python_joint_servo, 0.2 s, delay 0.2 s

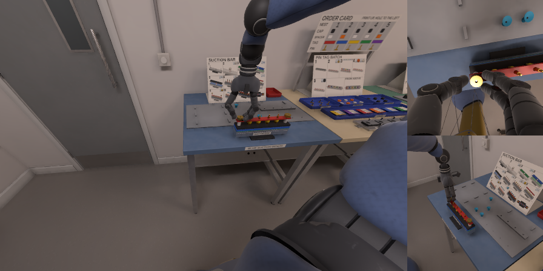R joints -7 136 11 128 -60 35 -90, 534 -448 107, 0 -1 -100, -57 -82 1, 26, tips 0 -25 176, 15 24 178, -15 24 178. Torso joints 459. Base. Camera 129 -46 429, 69 -36 -63, -47 -88 0
arm.servo_j([-0.114, 2.368, 0.199, 2.233, -1.049, 0.609, -1.575])
arm.gripper.move(0.026)
arm.move_thumb(0.000, -0.025, 0.176)
arm.move_index(0.015, 0.024, 0.178)
arm.move_middle(-0.015, 0.024, 0.178)
torso.move(0.459)
base.move(0.000, 0.000, 0.000)

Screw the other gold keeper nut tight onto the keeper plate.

arm.servo_j([-0.095, 2.403, 0.156, 2.244, -0.995, 0.612, -2.340])
arm.gripper.move(0.020)
arm.move_thumb(0.000, -0.020, 0.176)
arm.move_index(0.015, 0.019, 0.178)
arm.move_middle(-0.015, 0.019, 0.178)
